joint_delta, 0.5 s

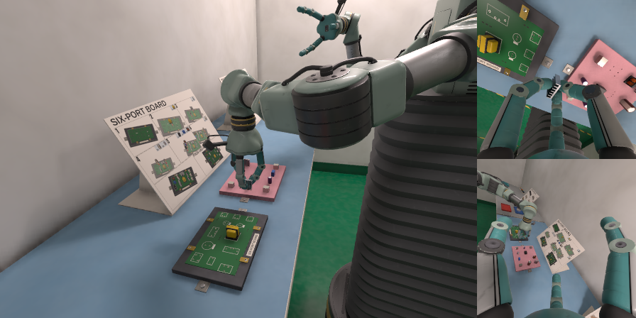R joints 39 34 7 130 120 -87 115, 445 -147 440, 43 90 -7, 90 -43 -6, 142, tips 0 -82 147, 71 41 147, -71 41 147. L joints 70 51 -77 97 -137 107 -12, 500 308 81, 0 0 -100, 92 -39 0, 8, tips 0 10 146, 14 -8 147, -9 -5 146. Torso joints 409. Base. Camera 242 839 420, 42 -80 -42, -90 -44 -6

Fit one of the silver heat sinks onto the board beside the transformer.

R500500500499500500500500t500500500 L476651509450568432339492t500495497i491507495m506500498 B500500500
